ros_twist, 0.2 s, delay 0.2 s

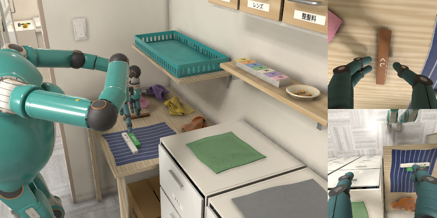R 387 -208 248, 0 0 -100, 0 100 0, 126, tips 0 -75 146, 12 74 147, -12 74 147. L 579 258 33, -1 0 -100, -3 -100 0, 47, tips 0 32 145, 12 -32 147, -12 -31 147. Base. Camera 87 -1371 868, 34 84 -43, 92 -39 -3

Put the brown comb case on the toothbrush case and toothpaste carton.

right_twist: {linear: {x: 0.000, y: 0.000, z: 0.000}, angular: {x: 0.00, y: 0.00, z: 0.00}}
right_gripper: {position: 0.126}
right_thumb: {thumb_x: 0.000, thumb_y: 0.000, thumb_z: 0.000}
right_index: {index_x: 0.000, index_y: 0.000, index_z: 0.000}
right_middle: {middle_x: 0.000, middle_y: 0.000, middle_z: 0.000}
left_twist: {linear: {x: 0.000, y: 0.000, z: -0.029}, angular: {x: 0.00, y: 0.00, z: 0.00}}
left_gripper: {position: 0.043}
left_thumb: {thumb_x: 0.000, thumb_y: 0.005, thumb_z: -0.002}
left_index: {index_x: 0.000, index_y: -0.012, index_z: -0.002}
left_middle: {middle_x: 0.000, middle_y: -0.006, middle_z: 0.007}
cmd_vel: {linear: {x: 0.000, y: 0.000}, angular: {z: 0.00}}
